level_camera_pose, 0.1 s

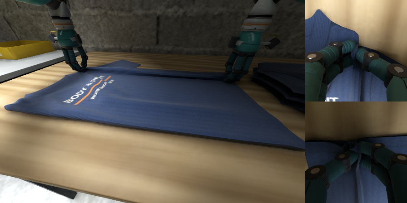R 291 166 362, -1 100 -1, -15 -1 -99, 0, tips 0 -6 146, 12 10 147, -12 10 147. L -322 166 461, -1 100 -1, 16 1 99, 0, tips 0 7 146, 12 -8 147, -12 -7 146. Base. Head 5 38. Camera 184, 0 61 79, 100 0 0
R573541341499600499485499401000t500500500i500500500m500500500 L419542365499600499516501599000t500500500i500500500m500500500 B500500500 E500500

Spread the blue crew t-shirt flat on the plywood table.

R573542341499600499485499401000t500526484i500479490m500478490 Lt500475486i500520490m500518490 E499500
